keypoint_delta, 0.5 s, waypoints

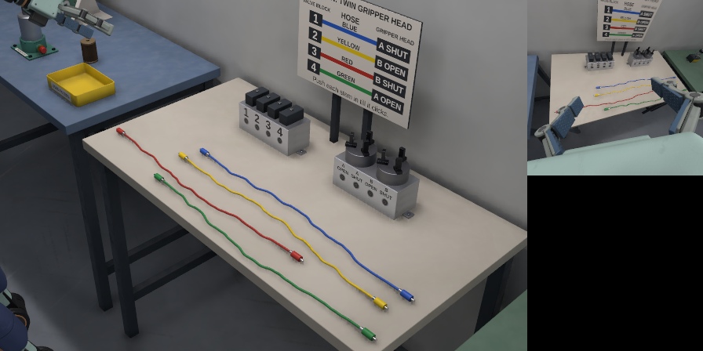R -390 711 1621, 77 59 22, 52 -40 -76, 138. Base. Camera 1156, 0 57 82, 100 0 0

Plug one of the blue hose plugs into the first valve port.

B524459531
